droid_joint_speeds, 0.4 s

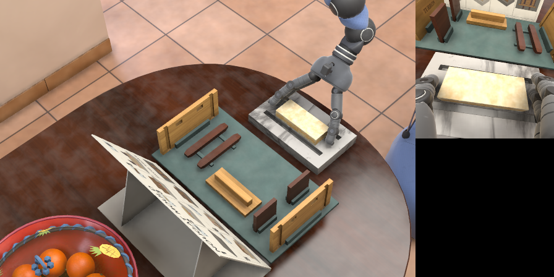R joints 95 28 -125 128 -36 -61 -128, 697 1 58, 70 26 -66, 40 -92 6, 152, tips 0 -92 177, 15 90 178, -15 91 178. Torso joints 662. Camera 1318 983 1469, -21 -58 -79, -92 39 -5

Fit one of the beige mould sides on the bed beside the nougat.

[0.10, -0.02, 0.09, 0.06, -0.29, 0.08, 0.27, 0.11, 0.000, 0.031, -0.001, 0.000, -0.031, -0.001, 0.000, -0.031, 0.000, 0.000]
